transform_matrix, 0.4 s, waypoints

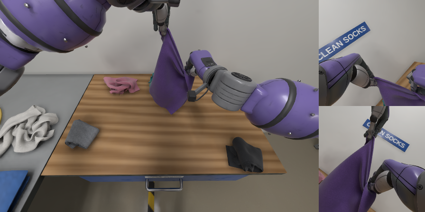R 572 -109 1027, 64 13 -76, 75 14 65, 0, tips 16 45 124, 21 51 126, 3 53 126, -12 44 120. L 590 -15 1160, 40 -14 -91, -85 30 -42, 0, tips 16 -39 125, 17 -53 126, 3 -47 125, -13 -47 122. Base. Head 0 50. Camera 166 0 1302, 64 0 -77, 0 -100 0
right matrix: -0.186 0.749 0.636 0.572 0.982 0.138 0.126 -0.109 0.007 0.648 -0.762 1.027; gripper: 0.000; thumb: 0.016 0.045 0.124; index: 0.021 0.051 0.126; middle: 0.003 0.053 0.126; ring: -0.012 0.044 0.120
left matrix: -0.333 -0.854 0.399 0.590 -0.943 0.302 -0.142 -0.015 0.001 -0.423 -0.906 1.160; gripper: 0.000; thumb: 0.016 -0.039 0.125; index: 0.017 -0.053 0.126; middle: 0.003 -0.047 0.125; ring: -0.013 -0.047 0.122
base: 0.000 0.000 0.000
head: -0.001 0.871

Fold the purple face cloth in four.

right matrix: -0.188 0.753 0.631 0.572 0.982 0.143 0.121 -0.110 0.001 0.643 -0.766 1.024; thumb: 0.019 0.071 0.111; index: 0.019 0.032 0.117; middle: 0.005 0.042 0.120
left matrix: -0.331 -0.855 0.400 0.590 -0.943 0.300 -0.140 -0.014 0.000 -0.424 -0.906 1.161; thumb: 0.018 -0.065 0.114; index: 0.019 -0.036 0.119; middle: 0.005 -0.041 0.122
base: -0.001 0.000 0.000
head: -0.002 0.868
